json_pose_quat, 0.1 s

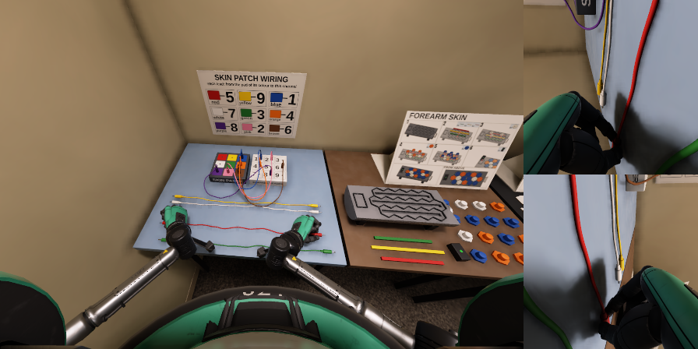R 323 -189 12, -2 -77 -64, 100 -8 6, 0, tips 14 36 124, 16 57 126, 6 44 67, -10 40 60, -21 40 54. L 364 343 12, 7 77 -64, -100 5 -6, 0, tips 14 -37 124, 16 -58 126, 6 -44 68, -10 -40 60, -21 -40 54. Base. Head 0 49. Camera 89 0 618, 64 0 -77, 0 -100 0
{"right": {"position": [0.323, -0.189, 0.012], "rotation": [0.307, 0.672, 0.606, -0.293], "gripper": 0.000, "thumb": [0.014, 0.036, 0.124], "index": [0.016, 0.057, 0.126], "middle": [0.006, 0.044, 0.067], "ring": [-0.010, 0.040, 0.060], "little": [-0.021, 0.040, 0.054]}, "left": {"position": [0.364, 0.343, 0.012], "rotation": [0.324, -0.633, 0.648, 0.274], "gripper": 0.000, "thumb": [0.014, -0.037, 0.124], "index": [0.016, -0.058, 0.126], "middle": [0.006, -0.044, 0.068], "ring": [-0.010, -0.040, 0.060], "little": [-0.021, -0.040, 0.054]}, "base": [0.000, 0.000, 0.000], "head": [0.002, 0.849]}

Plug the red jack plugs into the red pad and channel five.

{"right": {"position": [0.328, -0.185, 0.024], "rotation": [0.302, 0.675, 0.607, -0.292], "thumb": [0.016, 0.049, 0.120], "index": [0.019, 0.043, 0.120], "middle": [0.006, 0.044, 0.065], "ring": [-0.010, 0.041, 0.058], "little": [-0.021, 0.040, 0.053]}, "left": {"position": [0.369, 0.340, 0.024], "rotation": [0.320, -0.634, 0.650, 0.272], "thumb": [0.017, -0.048, 0.119], "index": [0.019, -0.044, 0.121], "middle": [0.006, -0.044, 0.066], "ring": [-0.010, -0.041, 0.058], "little": [-0.021, -0.040, 0.053]}, "head": [0.001, 0.848]}
